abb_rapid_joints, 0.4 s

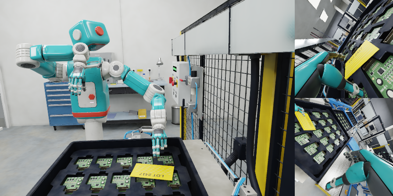R joints 112 10 -86 111 -104 96 -81, 297 48 269, 0 0 -100, 100 0 0, 63, tips 10 -8 81, 14 69 82, 3 70 83, -8 70 80, -19 69 68. L joints 22 57 -31 77 57 -14 2, 427 316 65, 46 -1 -89, -88 9 -46, 63, tips 10 15 79, 15 -66 83, 4 -66 83, -7 -27 44, -15 -26 40. Torso joints 567. Camera 1040 283 389, -98 1 -21, 2 100 -3
T_ROB_R: MoveAbsJ [112.4,10.5,-86.3,110.8,-104.2,96.2,-81.0], vmax, fine, tool0;
T_ROB_R: g_MoveTo 63.4;
T_ROB_R: Set_thumb [9.8,-7.6,81.3];
T_ROB_R: Set_index [13.9,69.4,82.1];
T_ROB_R: Set_middle [2.6,69.8,82.7];
T_ROB_R: Set_ring [-8.3,70.1,80.3];
T_ROB_R: Set_little [-18.6,68.6,67.6];
T_ROB_L: MoveAbsJ [22.2,56.9,-30.7,76.8,57.2,-13.5,1.6], vmax, fine, tool0;
T_ROB_L: g_MoveTo 63.4;
T_ROB_L: Set_thumb [10.4,14.6,78.6];
T_ROB_L: Set_index [15.4,-65.7,82.7];
T_ROB_L: Set_middle [4.3,-65.5,82.6];
T_ROB_L: Set_ring [-6.9,-26.8,43.6];
T_ROB_L: Set_little [-14.6,-25.9,39.5];
Set_torso [567.5];

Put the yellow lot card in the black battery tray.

T_ROB_R: MoveAbsJ [112.4,11.0,-86.3,111.3,-104.2,96.2,-80.9], vmax, fine, tool0;
T_ROB_L: MoveAbsJ [14.8,76.2,-21.9,95.3,64.6,-21.8,12.3], vmax, fine, tool0;
T_ROB_L: g_MoveTo 60.6;
T_ROB_L: Set_thumb [10.4,5.3,81.5];
T_ROB_L: Set_index [15.3,-65.9,82.6];
T_ROB_L: Set_middle [4.2,-66.0,82.4];
T_ROB_L: Set_ring [-6.9,-26.8,43.4];
T_ROB_L: Set_little [-14.4,-25.9,39.6];
